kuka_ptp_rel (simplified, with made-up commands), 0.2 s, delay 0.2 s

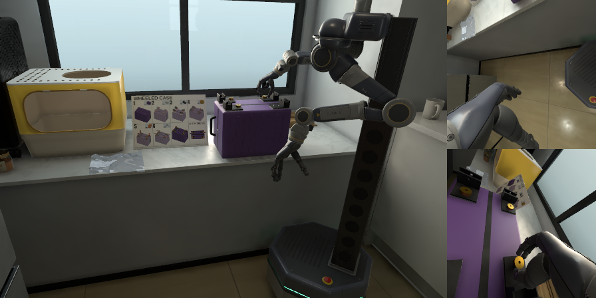R joints 69 73 -98 111 49 -59 39, 480 -231 968, 0 0 -100, 98 18 0, 26, tips 14 26 124, 24 67 125, 6 68 125, -10 42 57, -22 41 52. L joints -13 -57 17 129 0 -63 -1, 127 305 812, -44 26 -86, -90 -4 44, 96, tips 15 12 123, 21 -106 124, 4 -106 125, -13 -107 122, -28 -104 102. Torso joints 639. Base. Camera -150 1357 1392, 44 -80 -41, -87 -50 3

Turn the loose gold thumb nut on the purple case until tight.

R: PTP_REL {A1 -0.94, A2 0.30, A3 1.71, A4 -6.24, A5 17.81, A6 -1.12, A7 -27.43}
R: GRIP(28.2)
R: SET_thumb({thumb_x 0.8, thumb_y -1.1, thumb_z 1.0})
R: SET_ring({ring_x 0.0, ring_y -0.9, ring_z 3.7})
R: SET_little({little_x 0.9, little_y -1.2, little_z 3.9})
